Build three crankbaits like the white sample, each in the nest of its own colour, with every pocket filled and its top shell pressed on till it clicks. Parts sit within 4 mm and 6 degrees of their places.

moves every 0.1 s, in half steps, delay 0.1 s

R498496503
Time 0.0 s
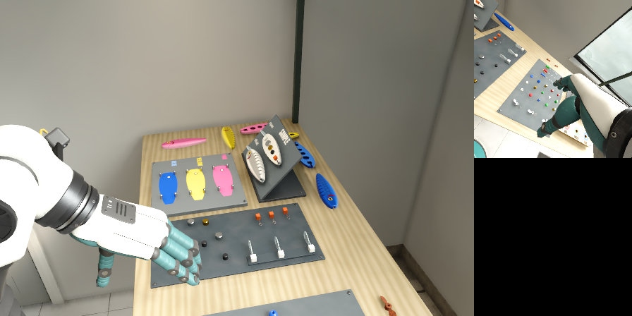C532 R471602339500600500598500520096t515488623i521606624m504606625r487607622l472604602e412616300

hold
Ri501500500r500489501l500498501
Ri502500500m501500500r500458494l502476507
Ri502500500m502500500r502437467l506446496
Rm502500500r503449447l507439468
Rr502477457l505461455
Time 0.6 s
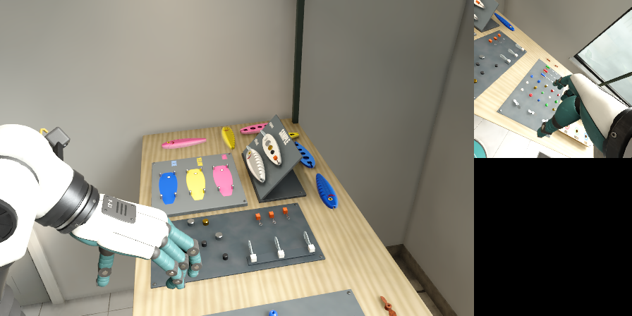C532 R471602339500600500598500520096t515488623i523605624m505606625r488550603l476563606e412616300

Rl501489465
R497498500r500500496l500500486
Rr500500498l500502495
Rr500500498l500501497
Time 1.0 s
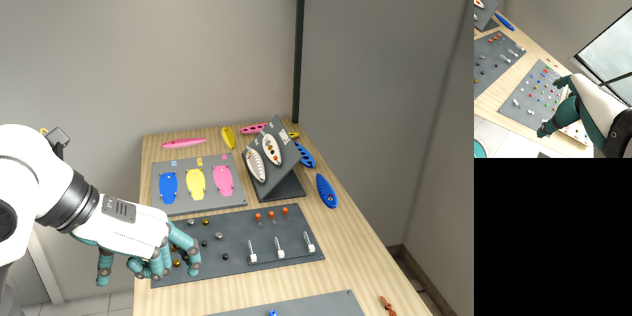C532 R471602339500600500598500520096t515488623i523606624m506606625r490540571l478538563e412616300

R498496503r500500498
R496498505503500500500r500500498l501500498
R495498506506502499500r500500498
R495500506507502501500
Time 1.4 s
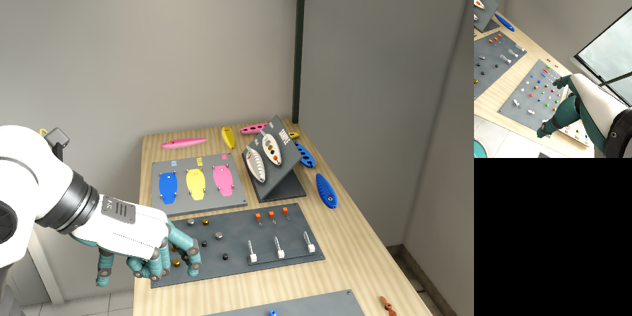C532 R471603339500600502598500520096t515488623i523606624m506606625r490540568l479539560e411616299

R494500508510504500500
R494502511513504500500r500501499
R493500512514504501500
R490500513517504504500
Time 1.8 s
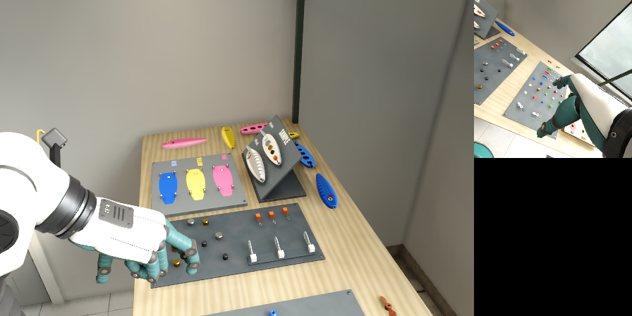C532 R470603341499599510598499517096t515488623i523606624m506606625r490540566l479539559e410617297

R489500514520506503500
R486502514523508506500
R485500516526508506500
R483500518529508508500
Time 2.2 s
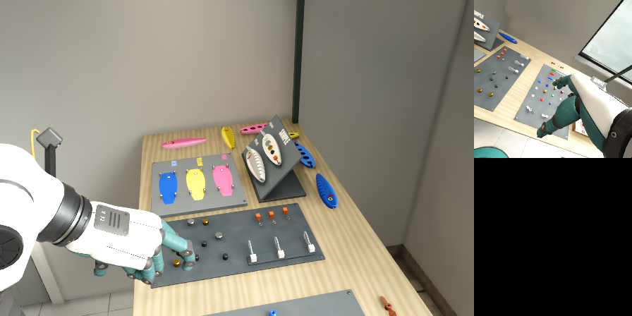C532 R468604344497597526599500512096t515488623i523606624m506606625r490540566l479539559e408617293

R479498519531508509500
R477496520533510513500
R474492520536510516500
R471490520538512520500
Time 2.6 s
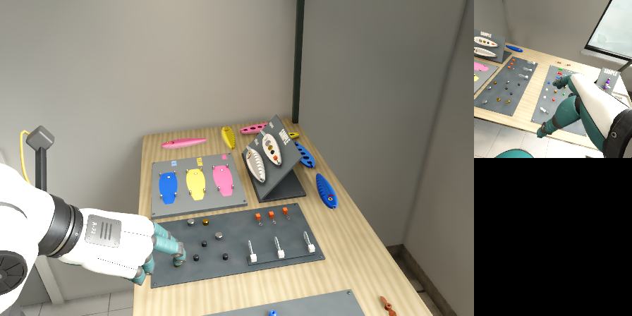C532 R463603349491588547600507507096t515488623i523606624m506606625r490540566l479539559e404618287

R469488519539512521500
R468484518541514525500
R466482517543514529500
R465476515547514535500
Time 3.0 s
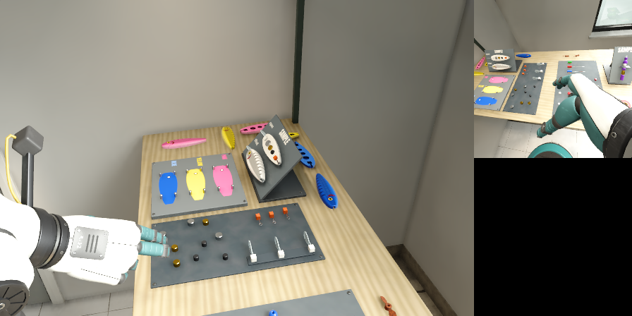C532 R457600353483569571597523502096t515488623i523606624m506606625r490540566l479539559e400618280

R463472511546516539500
R463468508546516545500
R462464506550518550500
R465462503550518556500
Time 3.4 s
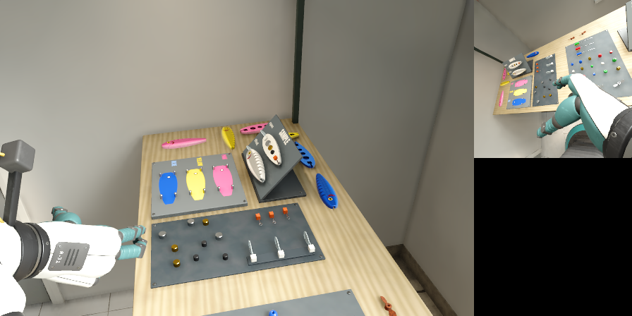C532 R450594355476541588588547502096t515488623i523606624m506606625r490540566l479539559e397618275

R468458498549518560500
R472454493548518564500
R479452488549518570500
R484450485548518574500
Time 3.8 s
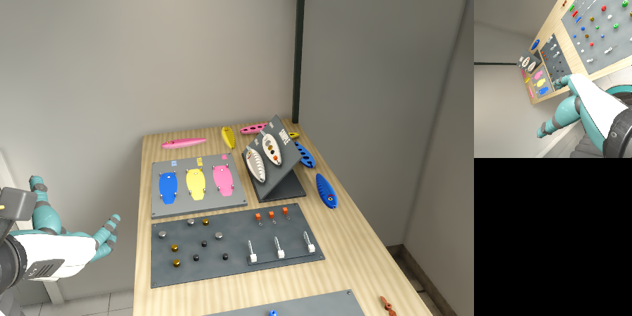C532 R445585354480500598562577513096t515488623i523606624m506606625r490540566l479539559e391616266

R491448480549518580500
R500446474549518586500
R512444469553518588500
R528440461557520592500
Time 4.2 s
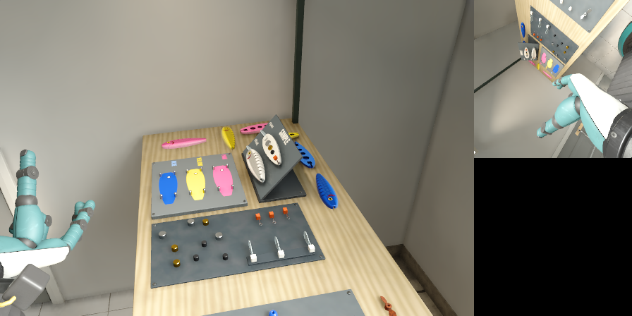C532 R445572348508459591510591540096t515488623i523606624m506606625r490540566l479539559e385610256

R547438453564522597500
R567440441568524600500
R583448431573524601500
R593460418575526601500
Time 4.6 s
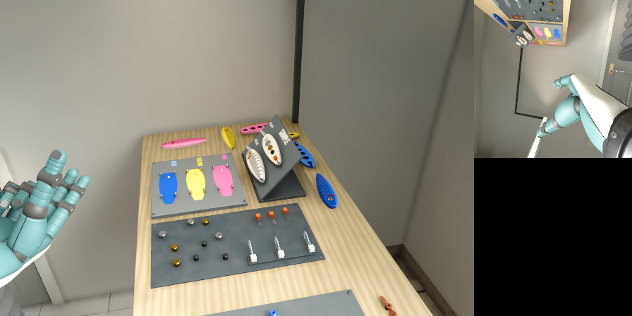C532 R460560335556446563466555576096t515488623i523606624m506606625r490540566l479539559e382606250

R601476409578526601500
R601494402579526596500
R601510399580526592500
R595524397580528589500
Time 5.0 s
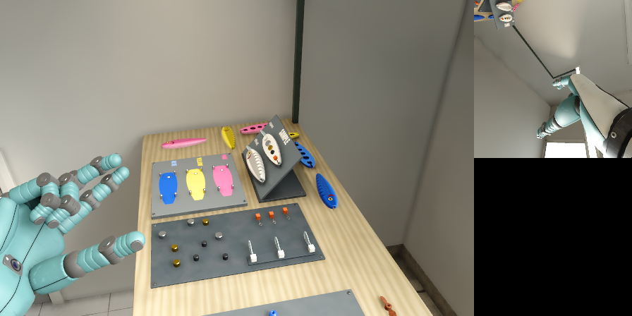C532 R479558317590470532464492593096t515488623i523606624m506606625r490540566l479539559e380604248

R588534399579530584500
R578542406574532574500
R567550416569534568500
R555556428557532561500
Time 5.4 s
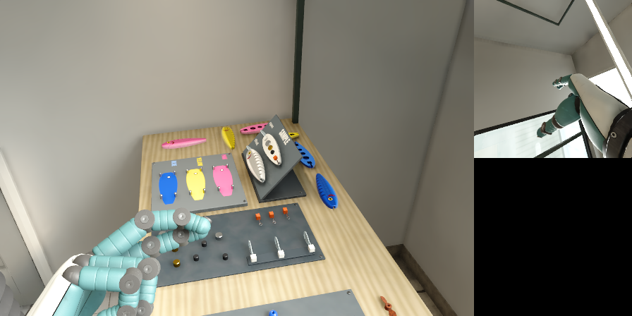C532 R496568296598515509503435576096t515488623i523606624m506606625r490540566l479539559e379602246

R543560440549532557500
R533562449541530551500
R522560456534530547500
R514556463528530545500
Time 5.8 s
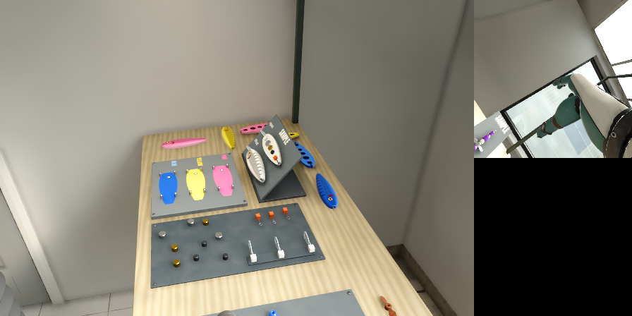C532 R504584282584554499549425544096t515488623i523606624m506606625r490540566l479539559e381604248

R506550467523530542500
R501548470518530538500
R494546472517528537500
R490542474517526534500
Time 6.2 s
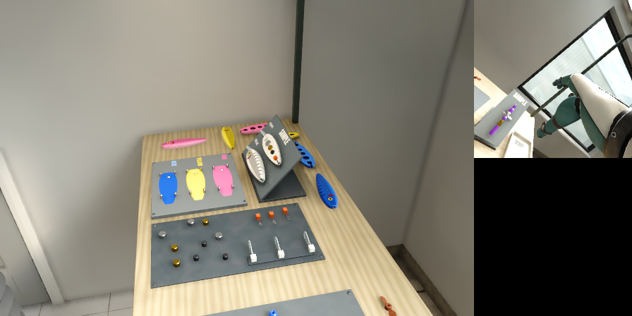C532 R504595275565575494575437522096t515488623i523606624m506606625r490540566l479539559e384606252

R486540479513526531500
R484538482513526531500
R480534487512524530500
R477530490510520529500
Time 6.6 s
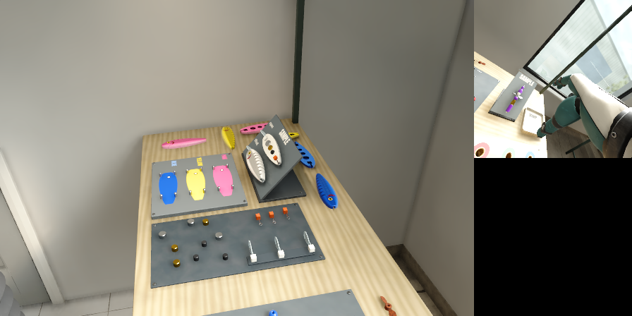C532 R501603271549587493587452504096t515488623i523606624m506606625r490540566l479539559e386608254

R476528491510520529500
R475526493510520526500
R474524497508518525500
R473520499507516523500
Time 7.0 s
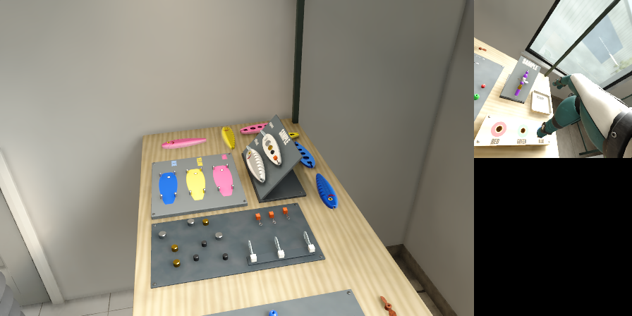C532 R495611269529596494595471487096t515488623i523606624m506606625r490540566l479539559e389610258

R474518500508514522500
R476516501507514521500
R476512501505512519500
R478510503505510517500
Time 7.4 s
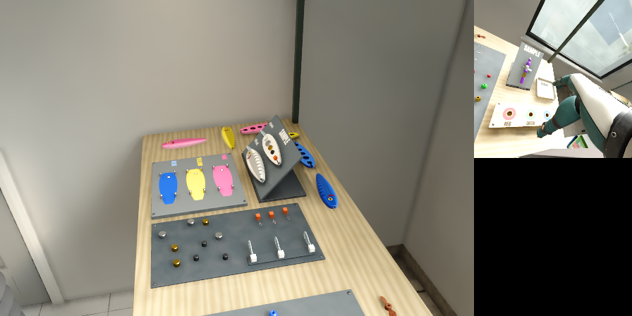C532 R490615269514599497596486477096t515488623i523606624m506606625r490540566l479539559e392610260

R480508502506510515500
R483506502504508514500
R483504502503508512500
R485504503501506508500
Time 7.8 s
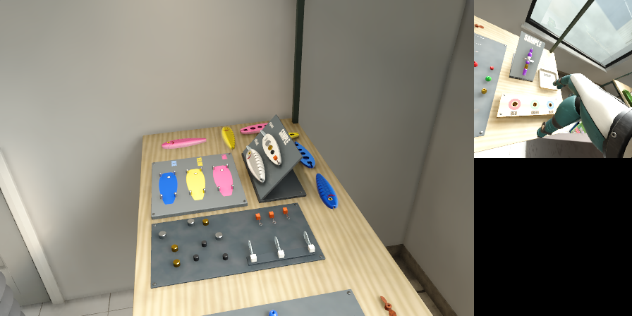C532 R487616269505600499596495472096t515488623i523606624m506606625r490540566l479539559e393610261

R488502503502504507500
R490500503501502506500
R493498502500502503500
hold
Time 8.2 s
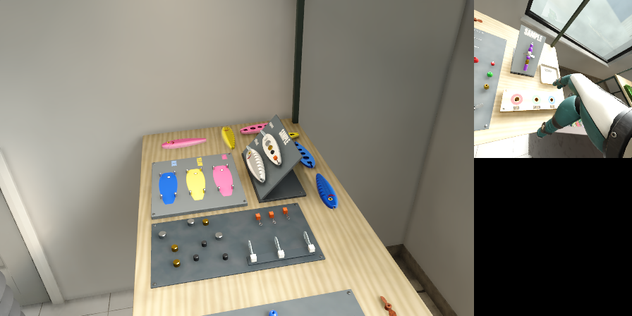C532 R484617269500600500595500469096t515488623i523606624m506606625r490540566l479539559e393611261

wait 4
R498494503
hold
R499494504
hold
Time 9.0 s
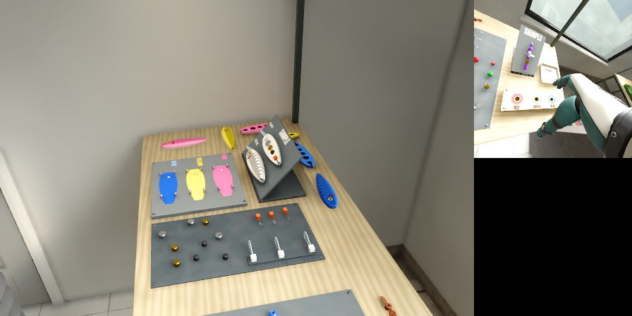C532 R484617269500600500595500468096t515488623i523606624m506606625r490540566l479539559e393611262

R498496503
hold
B501500501
B503501506
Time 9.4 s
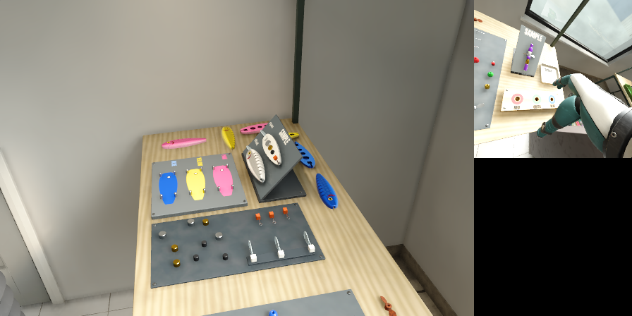C532 R484617269500600500595500468096t515488623i523606624m506606625r490540566l479539559e393611262

B505501514
B509502523
B512503531
B515504538
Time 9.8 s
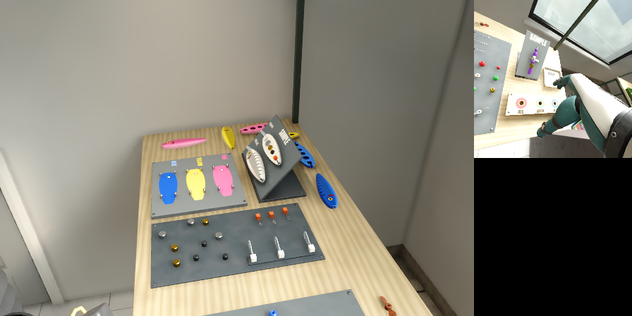C532 R488617275501600500596499472096t515488623i523606624m506606625r490540566l479539559e399611264

B518505545
B521505552
B523506558
B525507564
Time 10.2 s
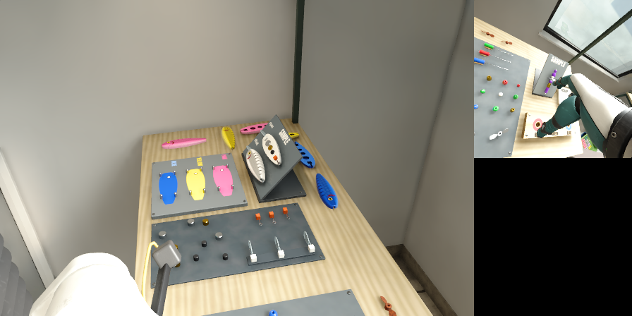C532 R504617299501600500599499485096t515488623i523606624m506606625r490540566l479539559e417611276

B527508569
B529508573
B530509577
B532510580
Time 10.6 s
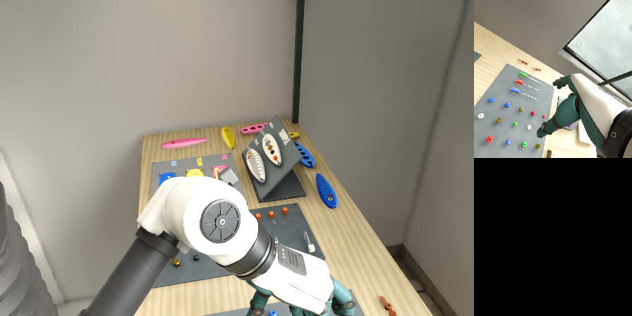C532 R523617338500600500600500505096t515488623i523606624m506606625r490540566l479539559e441611298

B532510581
B533510584
B533510585
R497496500500500500500 B533510585
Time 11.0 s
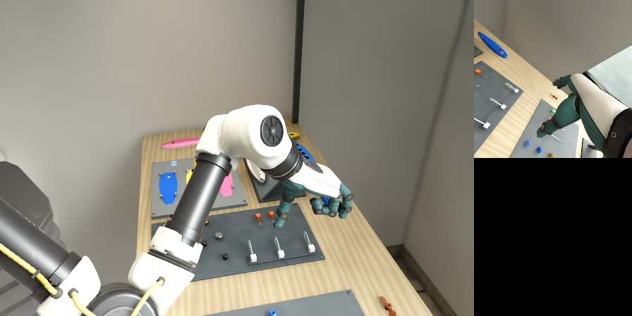C532 R533617389500600500596500529096t515488623i523606624m506606625r490540566l479539559e464611330

B532509583
B532509582
B531509580
B530509576
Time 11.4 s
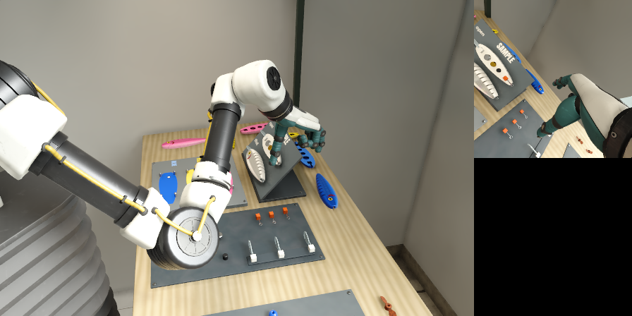C532 R530617448500600500584500554096t515488623i523606624m506606625r490540566l479539559e480611377

B529509573
B526508567
B524507562
B522506555
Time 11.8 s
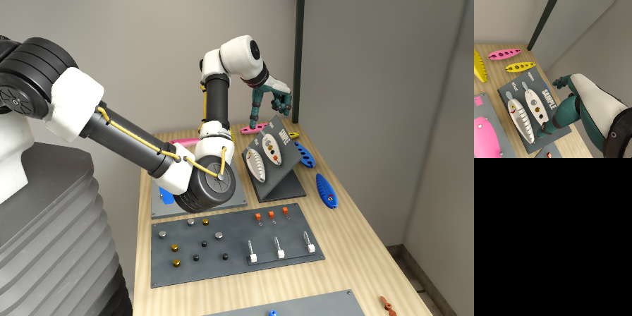C532 R518617487500600500572500569096t515488623i523606624m506606625r490540566l479539559e483611404

B520505549
B517504544
B514503536
B511503528
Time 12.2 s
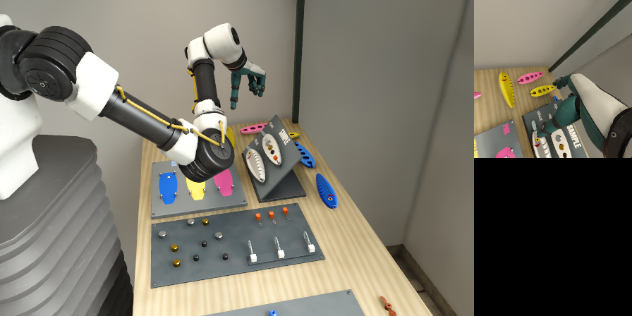C532 R503617519500600500560500580096t515488623i523606624m506606625r490540566l479539559e481611432

B508502521
B505501513
hold
hold
